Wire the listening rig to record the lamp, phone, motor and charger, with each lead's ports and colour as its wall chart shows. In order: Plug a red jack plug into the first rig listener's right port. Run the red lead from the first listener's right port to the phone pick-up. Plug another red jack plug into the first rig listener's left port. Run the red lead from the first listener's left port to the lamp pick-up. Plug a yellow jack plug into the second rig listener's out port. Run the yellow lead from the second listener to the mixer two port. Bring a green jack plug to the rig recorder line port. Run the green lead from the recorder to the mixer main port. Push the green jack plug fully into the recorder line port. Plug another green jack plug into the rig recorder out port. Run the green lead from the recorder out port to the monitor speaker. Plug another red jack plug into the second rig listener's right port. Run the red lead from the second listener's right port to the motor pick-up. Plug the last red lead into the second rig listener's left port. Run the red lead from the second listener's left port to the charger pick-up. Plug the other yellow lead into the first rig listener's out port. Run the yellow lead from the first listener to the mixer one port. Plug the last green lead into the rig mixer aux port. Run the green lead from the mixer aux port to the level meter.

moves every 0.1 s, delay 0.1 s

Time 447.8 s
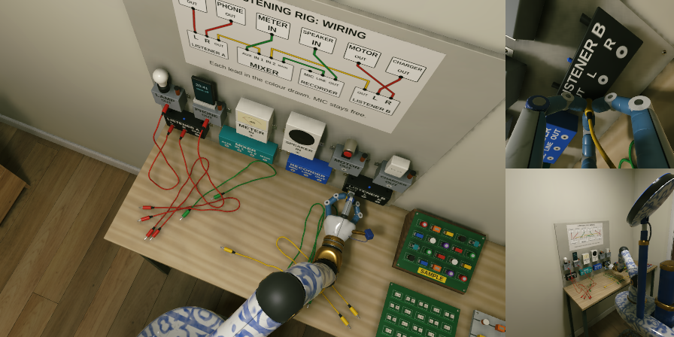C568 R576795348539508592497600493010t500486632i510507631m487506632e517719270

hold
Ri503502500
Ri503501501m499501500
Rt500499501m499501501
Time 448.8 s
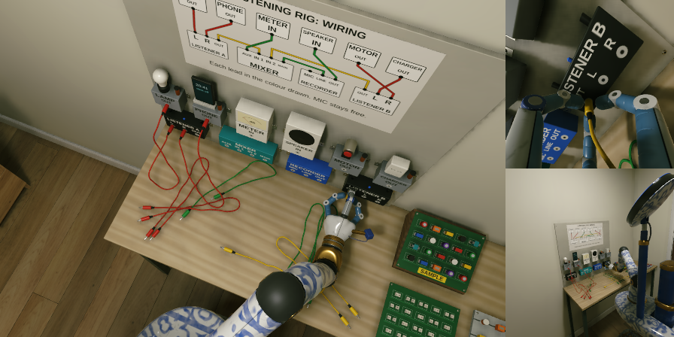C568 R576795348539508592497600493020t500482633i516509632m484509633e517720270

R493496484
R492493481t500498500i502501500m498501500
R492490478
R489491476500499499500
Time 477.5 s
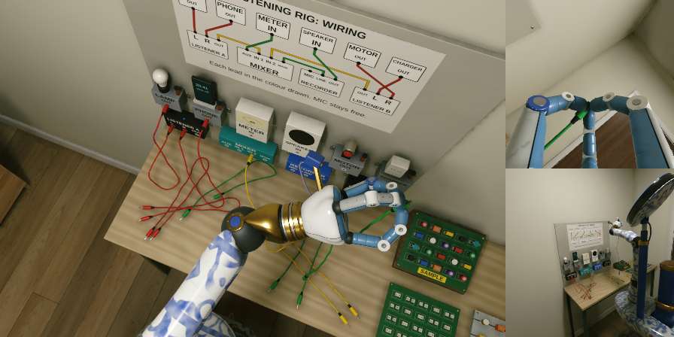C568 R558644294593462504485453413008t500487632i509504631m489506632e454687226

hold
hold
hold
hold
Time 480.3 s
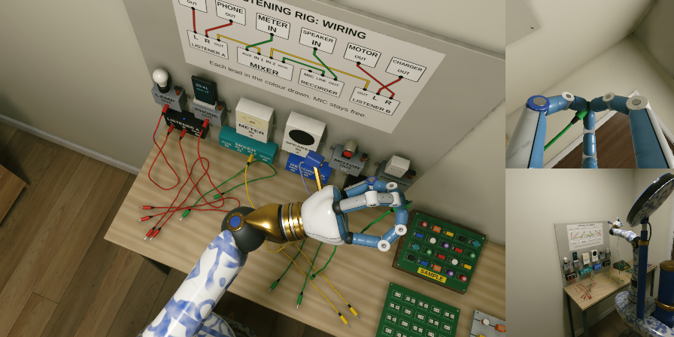C568 R558644294593462504485453413008t500487632i509504631m489506632e454687226

hold
hold
hold
Rm510490490
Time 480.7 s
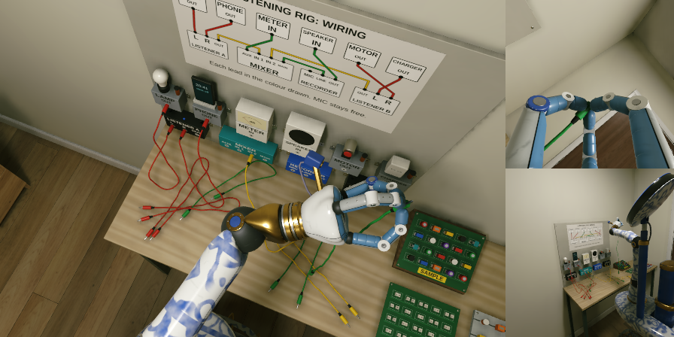C568 R558644294593462504485453413008t500487632i509504631m489506632e454687226

hold
hold
hold
hold
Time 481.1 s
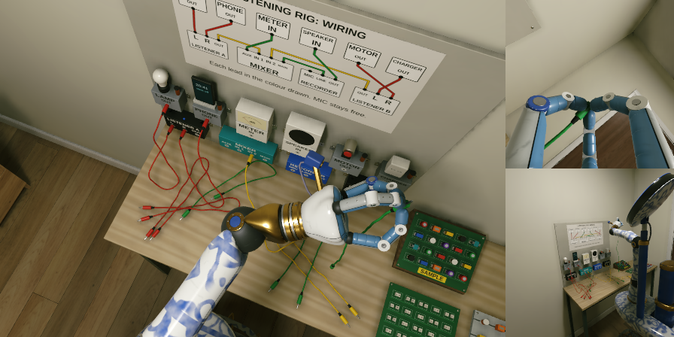C568 R558644294593462504485453413008t500487632i509504631m489506632e454687226

hold
hold
hold
hold
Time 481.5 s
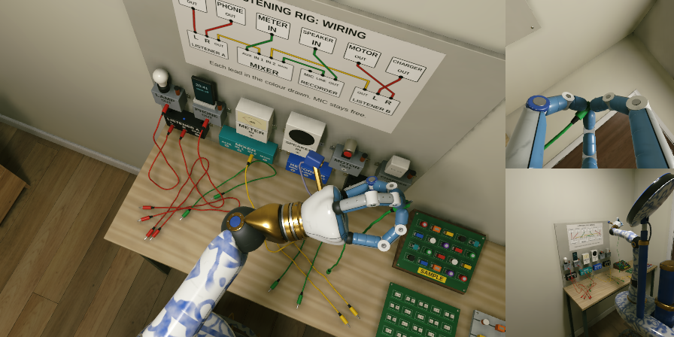C568 R558644294593462504485453413008t500487632i509504631m489506632e454687226

hold
hold
hold
hold
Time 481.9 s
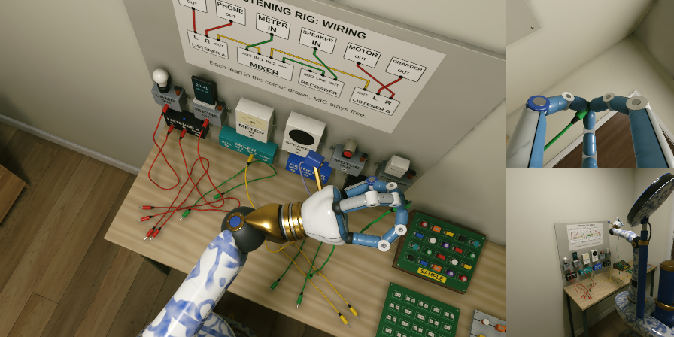C568 R558644294593462504485453413008t500487632i509504631m489506632e454687226

hold
hold
hold
hold
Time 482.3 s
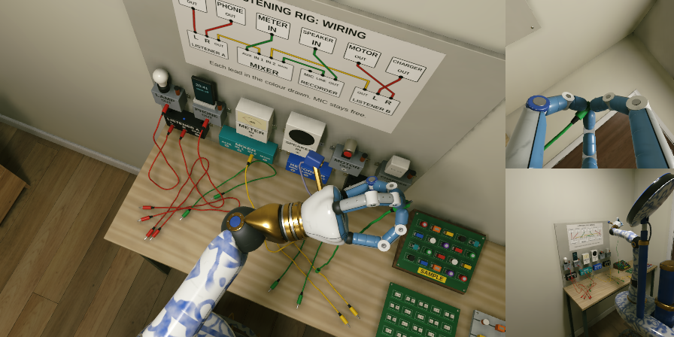C568 R558644294593462504485453413008t500487632i509504631m489506632e454687226

hold
hold
hold
hold
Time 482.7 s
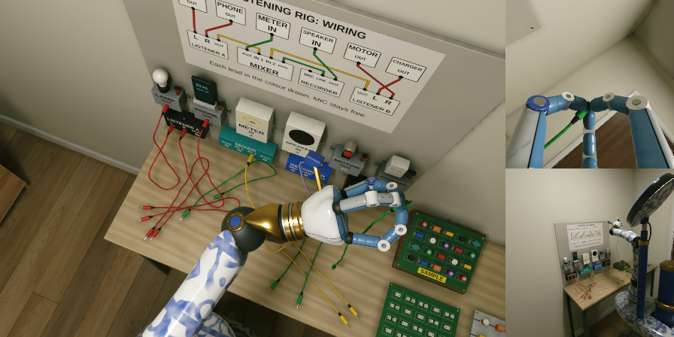C568 R558644294593462504485453413008t500487632i509504631m489506632e454687226

hold
hold
hold
hold
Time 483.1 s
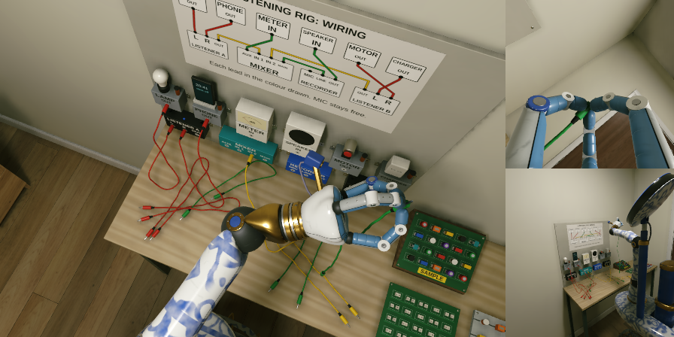C568 R558644294593462504485453413008t500487632i509504631m489506632e454687226

hold
hold
hold
hold
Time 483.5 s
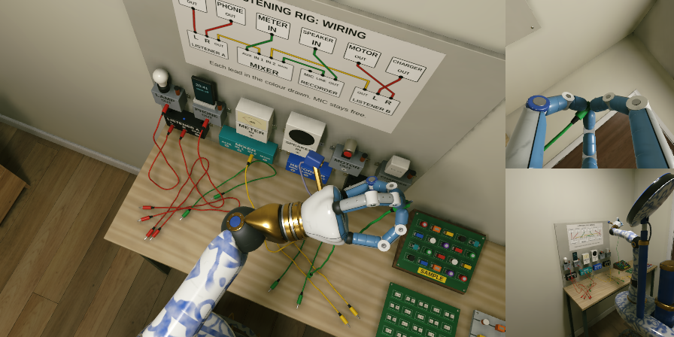C568 R558644294593462504485453413008t500487632i509504631m489506632e454687226

hold
hold
hold
hold
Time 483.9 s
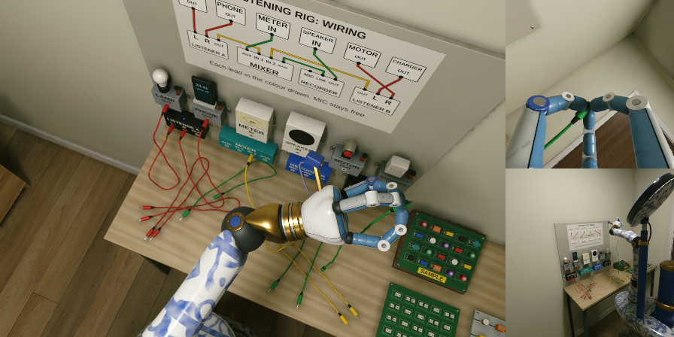C568 R558644294593462504485453413008t500487632i509504631m489506632e454687226

hold
hold
hold
hold
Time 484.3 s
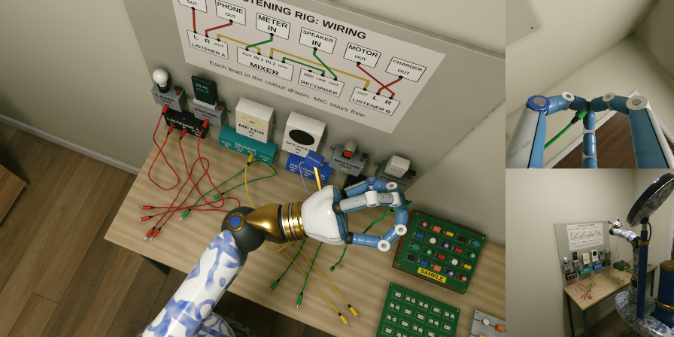C568 R558644294593462504485453413008t500487632i509504631m489506632e454687226

hold
hold
hold
hold
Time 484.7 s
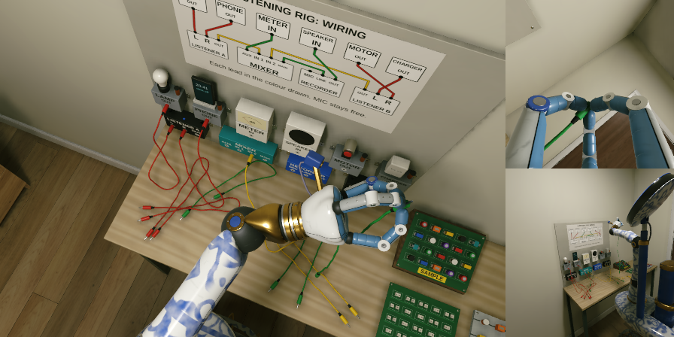C568 R558644294593462504485453413008t500487632i509504631m489506632e454687226

hold
hold
hold
hold
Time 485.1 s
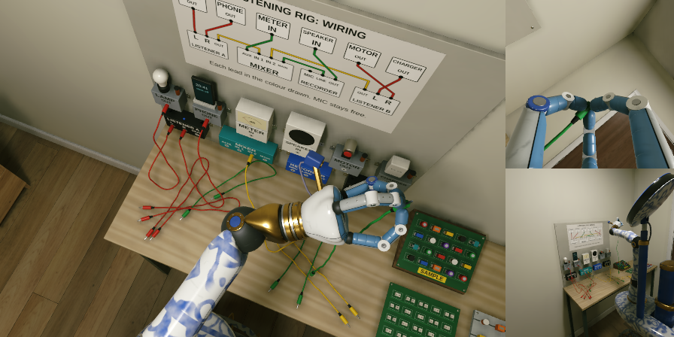C568 R558644294593462504485453413008t500487632i509504631m489506632e454687226

hold
hold
hold
hold
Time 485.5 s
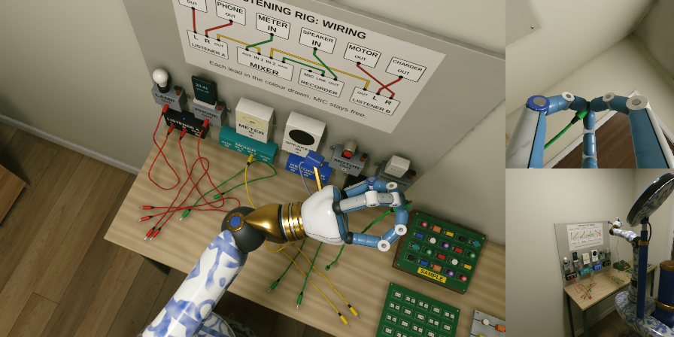C568 R558644294593462504485453413008t500487632i509504631m489506632e454687226

hold
hold
hold
hold
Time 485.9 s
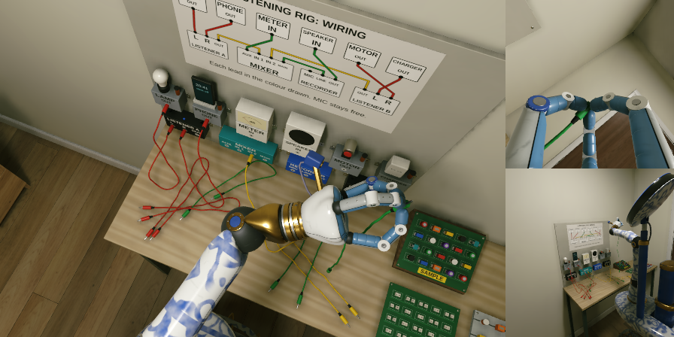C568 R558644294593462504485453413008t500487632i509504631m489506632e454687226

hold
hold
hold
hold
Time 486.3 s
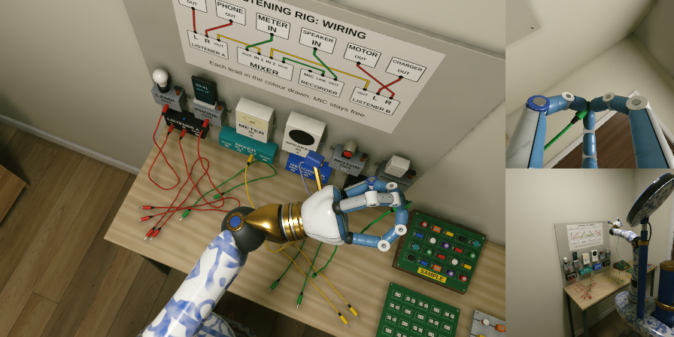C568 R558644294593462504485453413008t500487632i509504631m489506632e454687226

hold
hold
hold
hold
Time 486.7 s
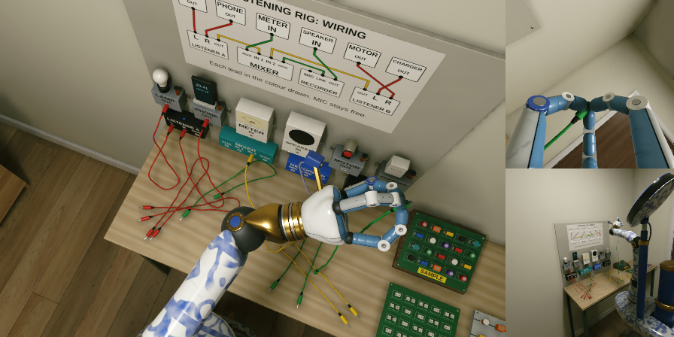C568 R558644294593462504485453413008t500487632i509504631m489506632e454687226

hold
R501500500
R506500502500501500500
R513499503
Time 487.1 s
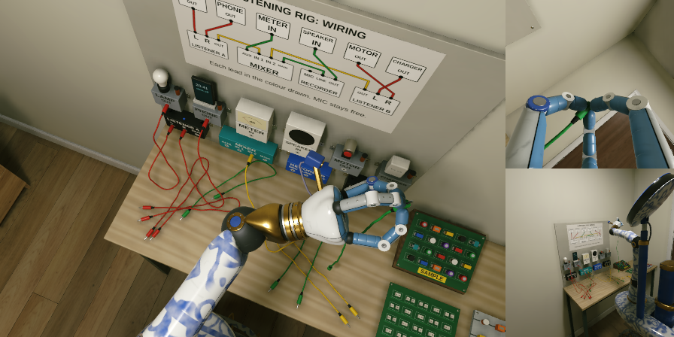C568 R558644294593462504485453413008t500487632i509504631m489506632e454687226

R516500504500501500500
R515500503500502500500
R515500504
R515501504500501500500
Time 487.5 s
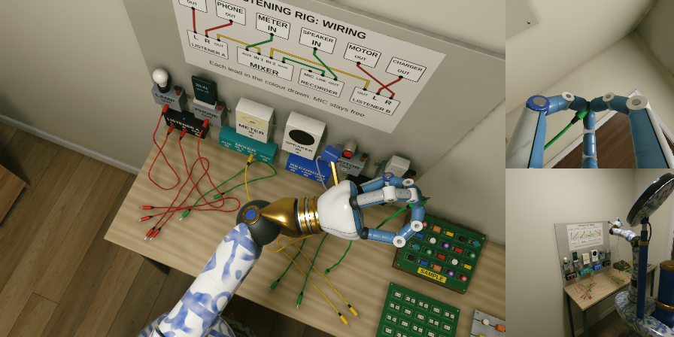C568 R565644296593463502483453413008t500487632i509504631m489506632e460686229

R514503503500501500500
R515507504500501500500
R515509504500501499500
R515512504500501500500
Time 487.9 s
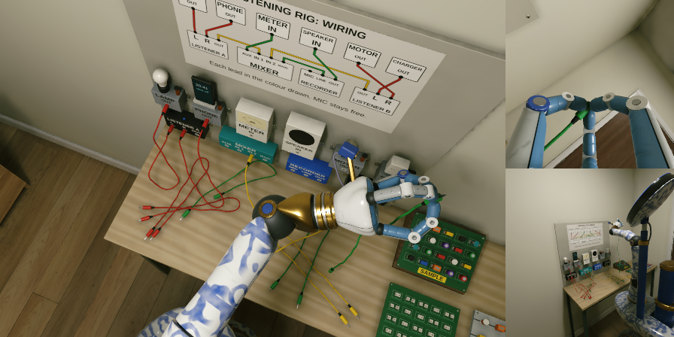C568 R571646297593463500481453414008t500487632i509504631m489506632e466686232

R515518503500501500500
R515524503500502500500
R515529504
R513531504
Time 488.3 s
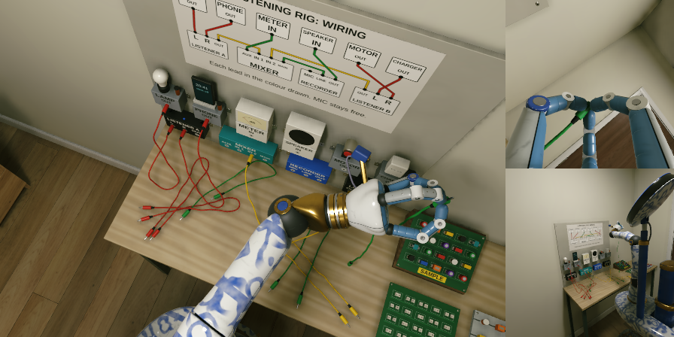C568 R578655299593463498479453414008t500487632i509504631m489506632e471687234

R501528504500499500500
R486525505499497500500
R477523508496495502500m511490489
R475525512492493505500t499509493i498499499m512489488
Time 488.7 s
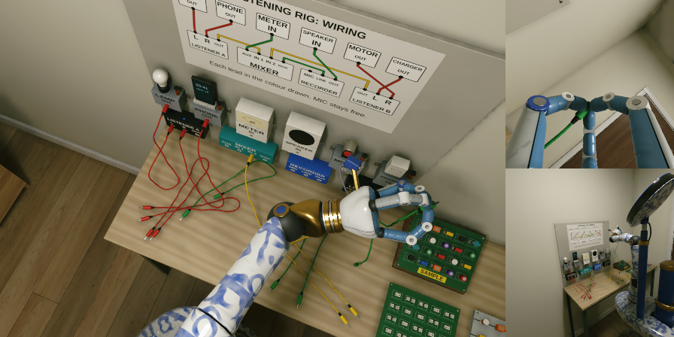C568 R576668301593462502482452414008t500487632i509504631m489506632e471687235

R470531516487489507500t499510492i496498498m513488487
R464536518483486507500t499510492i496497498
R461539519481485507500t499510492e462503483
R461541520480484507500t499510492i496498498
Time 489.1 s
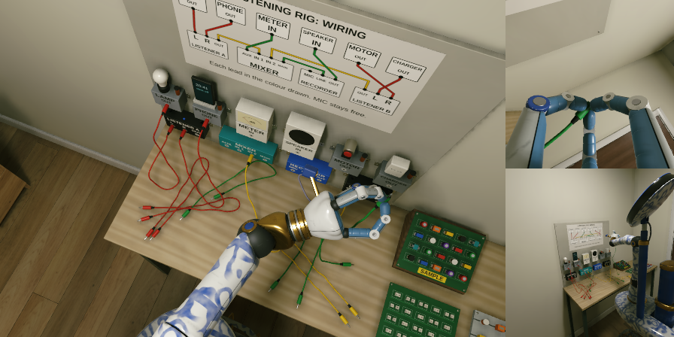C568 R561682309593474525502434425008t500487632i509504631m489506632e458686228

R460542521479482506500
R460541520479481505500
R461541520479481504500
R461541521478481503500
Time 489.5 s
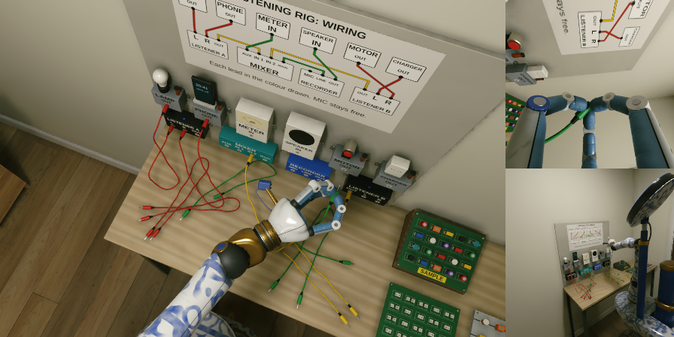C568 R543701319584493554524416452008t500487632i509504631m489506632e445689221

R461541521478480502500
R462541520479479501500
R463542517479478501500t499510492i497498499
R462544514478478501500
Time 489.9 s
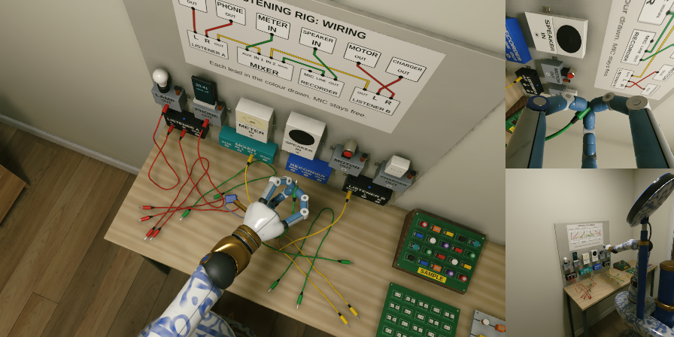C568 R525721328564515576534407490008t500487632i509504631m489505632e444690214

R464545509479478501500
R465548505479478501500
R468549499479478501500
R469550495480479502500
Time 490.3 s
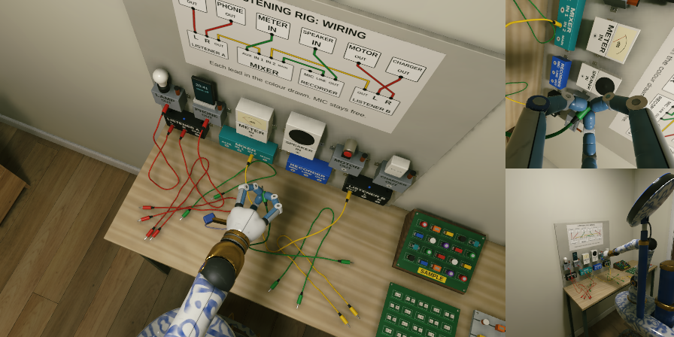C568 R509742331537541583532410530008t500487632i509504631m489505632e454689209

R469551492481479503500
R470551490481479505500e534499506
R471551489481480507500
R470552490482480508500
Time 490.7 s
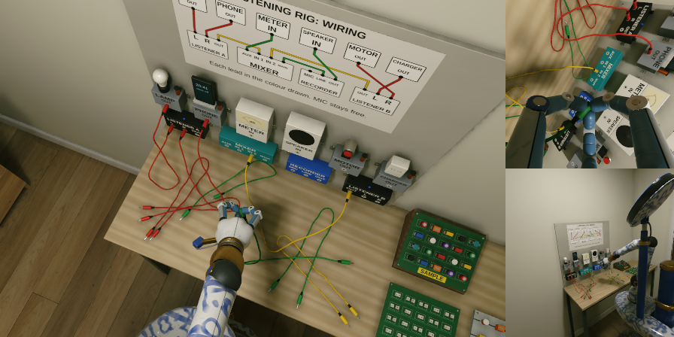C568 R494766327509565575521425563008t500487632i509504631m489505632e469688208

R470553490482480510500
R471553489482481512500
R472550489483482512500
R475543492485484512500e438506587
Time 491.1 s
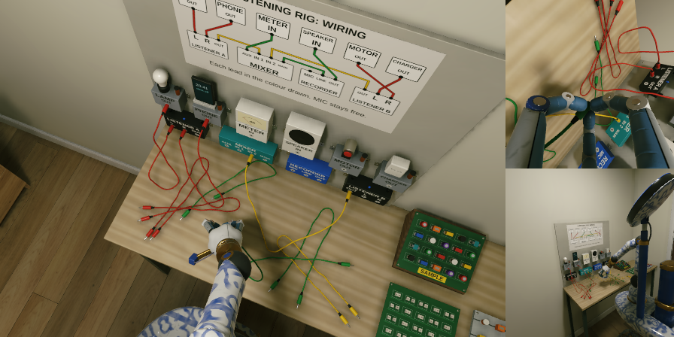C568 R480790321477582553510448585008t500487632i509504631m489505632e477687224

R478540495488487512500e444519589
R482542495488489512500t499510492i497499499m512488486
R487538495489492510500
R491533496490495508500
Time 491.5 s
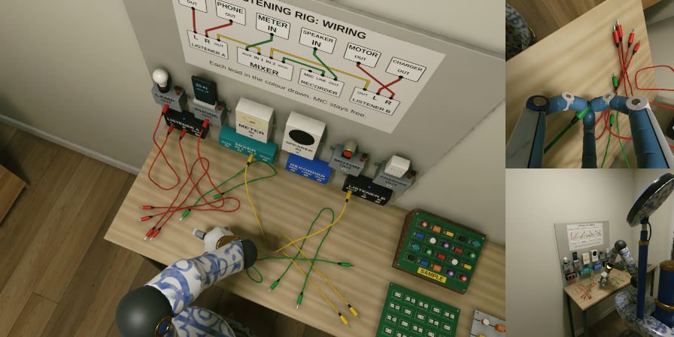C568 R470807318456584531500465594008t500487632i509504631m489505632e455694260

R491526500494497506500
R487519504
R486512505t499509494i498499500m512489488
R488508505t499510493i497498499m513488487
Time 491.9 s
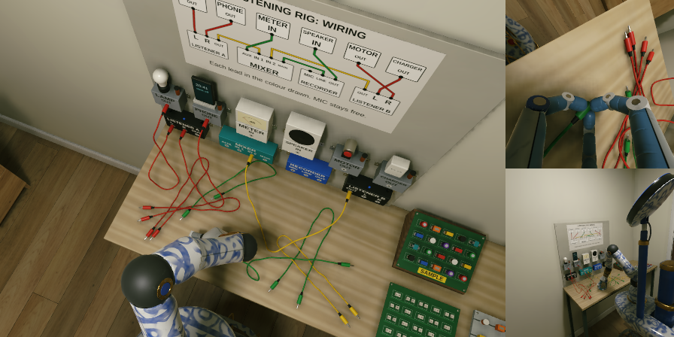C568 R465818319449583523498472596008t500487632i509504631m489505632e453703276

R493504503t499508494i499500501m511489489
R497501501t499507495m509491491
R499500500500500500500e496501501
hold
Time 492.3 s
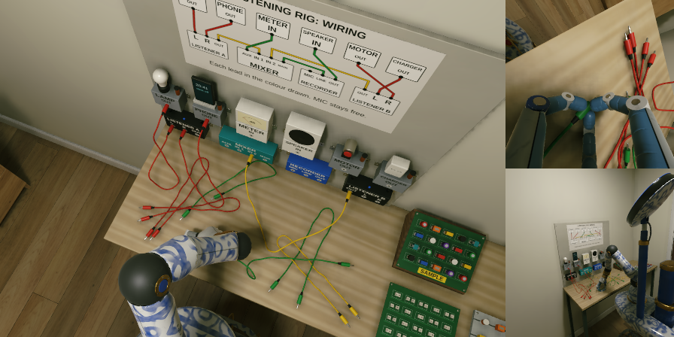C568 R462819320449583524499472596008t500487632i509504632m489505632e452704277

Rt499508494m510490490
Rm510492490
Rt500504497i499500500m505495496
Rt500499500i500499500m500499500
Ri501501500m499500500
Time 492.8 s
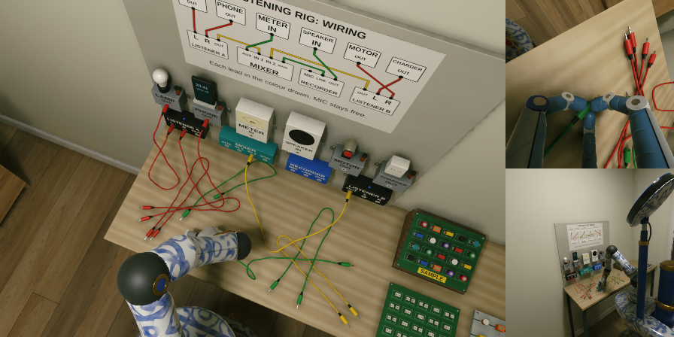C568 R462820320449583524499472596008t500487632i509504632m489506632e451704277

Rt500498500i502501500m498501500
Rt500498500i503502500m498501500
Rt500497500i504502500m497502500
Rt500494500i508505501m494504500
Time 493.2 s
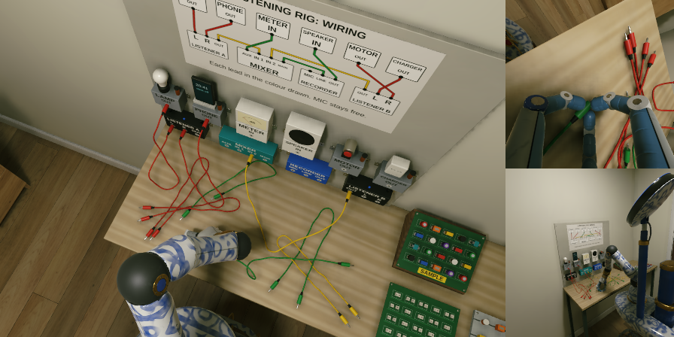C568 R462819320449583524499472596012t500484632i511505632m487507633e451704277

Rm493504500
Rm494504500
Ri502502500m495503500
Rt500498501
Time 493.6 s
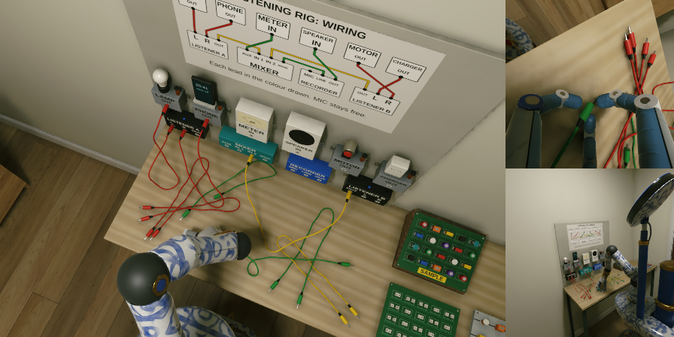C568 R462819320449583524499472596025t500479632i518509633m482511632e451704277

R500500500
Rm499500501
hold
Rt500501500i499500500m499500500
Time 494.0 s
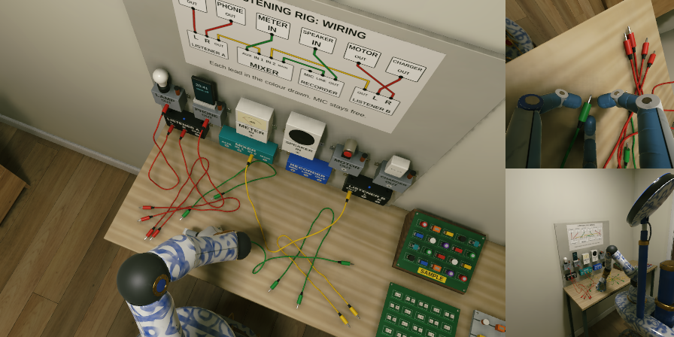C568 R462819320449583523499472596029t500478632i518510633m479512632e451704277

Rt500504498i495498497m504497498
Rt500507497i491495495m508495496
R500501500500500500500t500508496i489494493m511494494
Rt500497502i504502503m500500502
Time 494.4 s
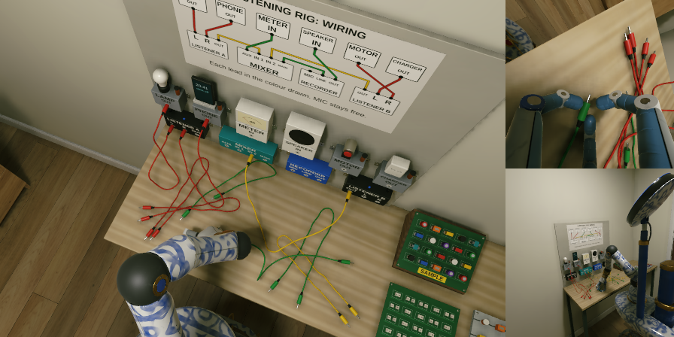C568 R462819320449583523499472596021t500482631i514508630m482510631e451704277

Rm496502504
Rt500494503i508505505m494503504
Rt500496502m497501502
R501500500500495500500t500497501m498501501
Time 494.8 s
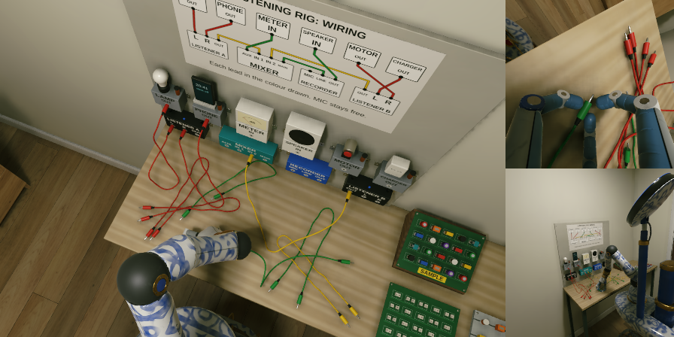C568 R462819320449583523498472596023t500480632i517510632m483510632e451704277

R502500501500485500500
R504501502500478500500
R504501502500476500500
R503501501500476500500e501513515
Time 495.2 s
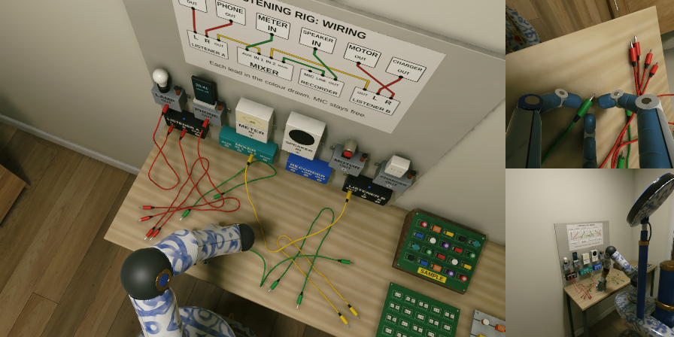C568 R463819320445583511476472593027t500478633i518511633m482511633e453708282

R503502501500476500500
R503502502501482501500
R502501501501491501500t500500501
hold
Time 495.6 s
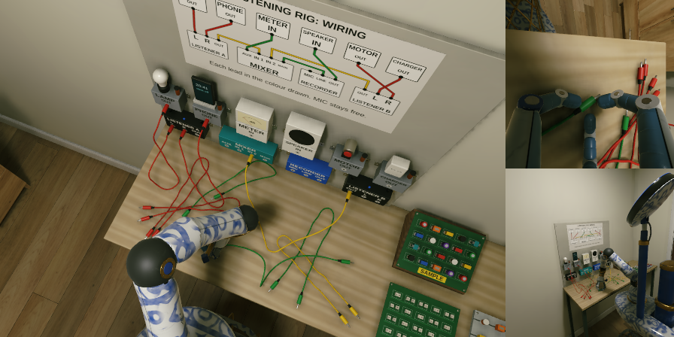C568 R464819320444583495451472583026t500478632i518511633m482511633e453711286

Rm500499500
hold
R499500500500503500500
R498498498500509500500t500499500
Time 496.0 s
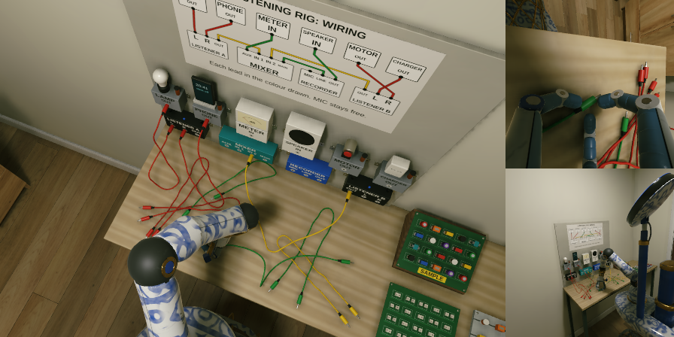C568 R464819320445583494450472582026t500479633i518511633m482510633e453711286

R498498496501510500500t500505500i496497500m505498500
R499502498
R500504500500502501500t500505500i495497500m505498500
Rt500504500i495497500m505497500
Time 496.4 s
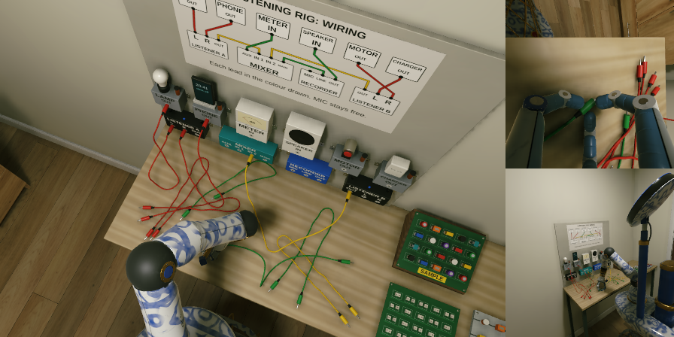C568 R464819319444583500459472587018t500483633i515508633m486509633e453709284

R500502500500500500500t500504500i495498500m504497500
Rt500504500
R499501501t500501498i497498497m503498497
Rt500502497i496497496m504497496
